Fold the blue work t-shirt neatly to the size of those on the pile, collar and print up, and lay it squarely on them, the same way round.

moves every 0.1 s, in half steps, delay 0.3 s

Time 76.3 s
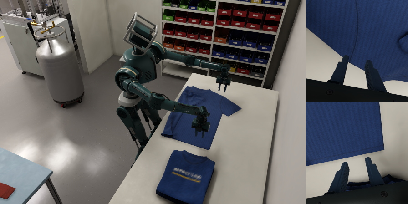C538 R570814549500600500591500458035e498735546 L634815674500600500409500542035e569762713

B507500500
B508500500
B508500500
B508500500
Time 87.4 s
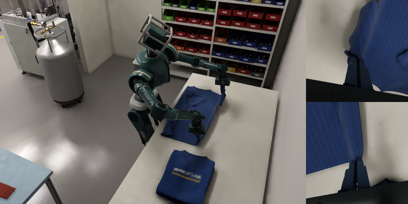C538 R569823548519598491589479459004e500733522 L630807660513599494410514542003e584772723

R483500508495500487500e471516490 L455498521496500493500
R483500508495500487500e472518492 L455504519496500493500e475490546
R483502508493500487500e472520493 L455510519496500493500
R483504508493500487500e474522495 L455514521496500493500
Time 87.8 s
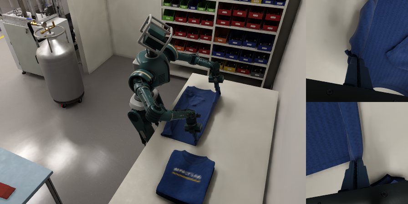C538 R565822550528595487587469460004e494736520 L620805665520598491411521541003e579771734

R483506508493500487500e473526495 L457520521496500493500
R483506508493500487500e471534498 L457520519496500493500
R485506507494500489500e467542499 L459520519497500495500
R485506505494500489500e464548501 L460522516497500495500
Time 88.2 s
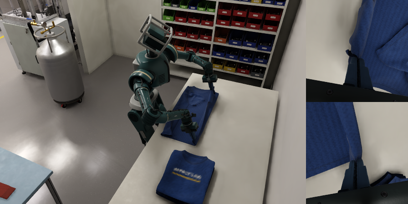C538 R561823552537591483583459462004e488740518 L610807669525596489413528540003e573769744

R487506505494500489500e464542501 L466522515
R489506504496500489500e466536503 L470520514497502496500
R490506502496500491500e473532506 L476518511
R489506504496500493500e475532507 L478518511499500496500
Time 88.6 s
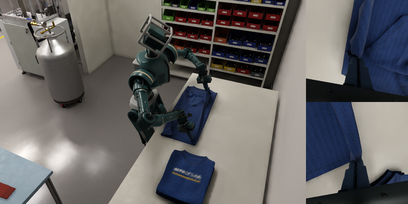C538 R558824553545587479579451464003e481748518 L601812673530595487414533539003e567766752

R491506504496500493500e479526506 L480518510
R492506502494500493500e481524506 L480518510500500498500
R493506504496500493500e481522506 L481516508
R493506504497500495500e481520506 L483516508500500498500
